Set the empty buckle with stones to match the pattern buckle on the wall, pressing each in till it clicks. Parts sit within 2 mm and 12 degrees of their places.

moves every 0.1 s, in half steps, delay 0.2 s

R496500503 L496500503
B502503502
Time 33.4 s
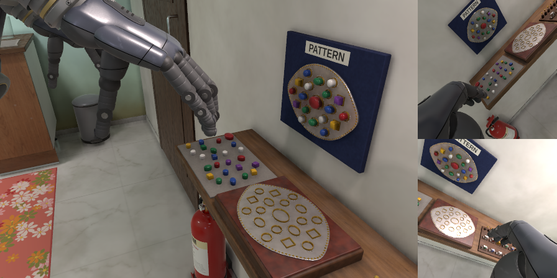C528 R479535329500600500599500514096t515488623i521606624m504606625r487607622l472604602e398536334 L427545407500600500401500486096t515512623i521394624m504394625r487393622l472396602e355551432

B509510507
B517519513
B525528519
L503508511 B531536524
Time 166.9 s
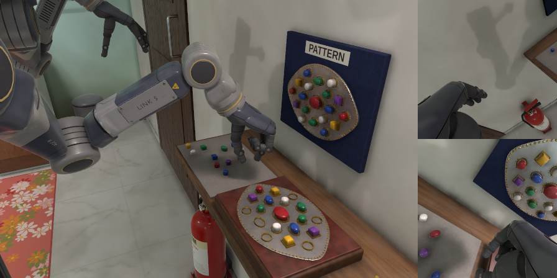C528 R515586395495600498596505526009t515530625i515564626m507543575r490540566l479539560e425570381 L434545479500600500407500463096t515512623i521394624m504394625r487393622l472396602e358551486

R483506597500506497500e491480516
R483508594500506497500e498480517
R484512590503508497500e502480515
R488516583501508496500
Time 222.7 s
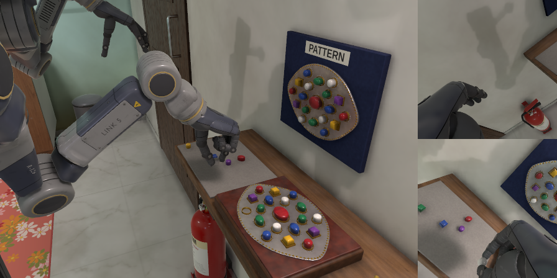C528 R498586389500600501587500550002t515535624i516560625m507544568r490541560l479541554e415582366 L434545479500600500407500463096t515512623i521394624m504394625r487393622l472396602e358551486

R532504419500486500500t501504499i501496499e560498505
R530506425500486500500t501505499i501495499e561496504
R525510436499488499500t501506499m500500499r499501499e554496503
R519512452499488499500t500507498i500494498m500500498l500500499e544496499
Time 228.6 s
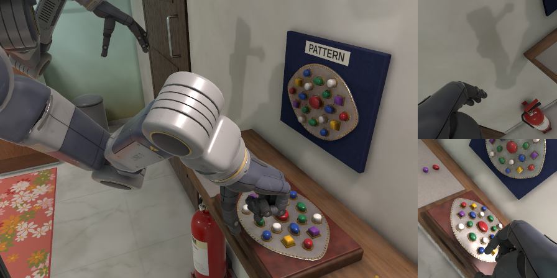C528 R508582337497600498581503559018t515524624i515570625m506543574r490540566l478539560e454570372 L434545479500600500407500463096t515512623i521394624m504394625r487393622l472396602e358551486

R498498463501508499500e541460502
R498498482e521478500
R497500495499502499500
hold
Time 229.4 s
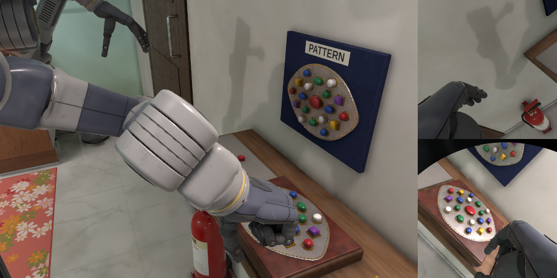C528 R508581326500600500584500554018t515524624i515570625m506543574r490540566l478539560e468557375 L434545479500600500407500463096t515512623i521394624m504394625r487393622l472396602e358551486

hold
hold
hold
hold
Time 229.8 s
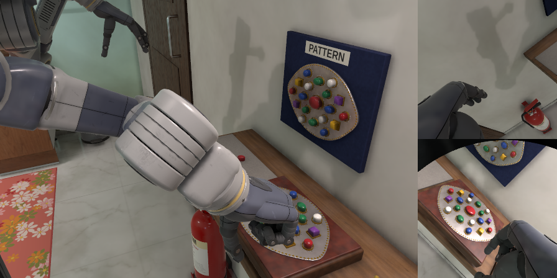C528 R508581326500600500584500554018t515524624i515570625m506543574r490540566l478539560e468557375 L434545479500600500407500463096t515512623i521394624m504394625r487393622l472396602e358551486

hold
hold
hold
hold
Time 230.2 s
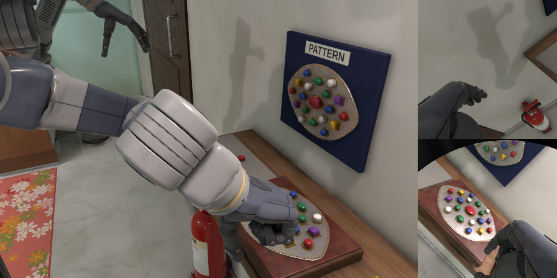C528 R508581326500600500584500554018t515524624i515570625m506543574r490540566l478539560e468557375 L434545479500600500407500463096t515512623i521394624m504394625r487393622l472396602e358551486

done
